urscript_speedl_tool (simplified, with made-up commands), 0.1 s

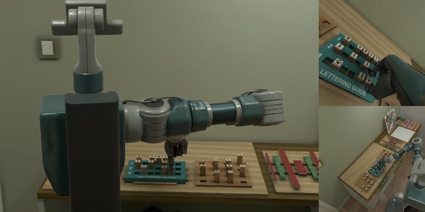R 44 765 1696, 0 100 -2, 8 2 100, 11, tips 15 29 124, 16 65 125, 7 44 67, -10 40 59, -22 41 53. Base. Camera 830, 0 31 95, 100 0 0

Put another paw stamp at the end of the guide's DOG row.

speedl(in_tool([-0.095, 0.011, -0.084, -0.04, 0.02, 0.05]), a=5)
rq_move(226)
set_thumb([0.000, 0.000, 0.000])
set_index([0.000, 0.000, 0.000])
set_middle([-0.005, -0.004, 0.025])
set_ring([0.000, 0.000, 0.000])
set_little([0.004, -0.007, 0.020])
set_base([0.000, 0.000, 0.00])
